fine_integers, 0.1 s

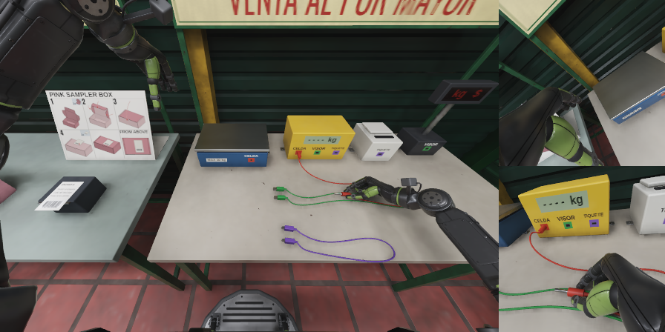R 473 -381 814, 9 70 -71, 99 -14 -2, 3, tips 16 34 125, 16 59 126, 7 45 62, -10 43 56, -22 42 51. L 545 220 1159, 0 0 -100, -100 0 0, 96, tips 15 12 123, 21 -106 124, 4 -106 125, -13 -107 122, -28 -104 102. Base. Camera 103 -1 1341, 70 0 -71, 0 -100 0
47310,-38107,81383,-19004,-16345,-7706,300,1572,3407,12508,1592,5897,12634,660,4516,6238,-994,4288,5564,-2174,4180,5062,54489,22013,115873,22208,-22203,-37,9600,1506,1199,12308,2108,-10564,12424,400,-10618,12530,-1252,-10691,12153,-2812,-10437,10222,0,0,0

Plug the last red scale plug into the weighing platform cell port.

47300,-38080,81328,-19003,-16345,-7695,0,1572,4707,12108,1792,4597,12234,660,4416,6538,-994,4188,5764,-2174,4080,5162,54497,22016,115864,22210,-22203,-16,9600,1506,1199,12308,2108,-10564,12424,400,-10618,12530,-1252,-10691,12153,-2812,-10437,10222,7,5,1
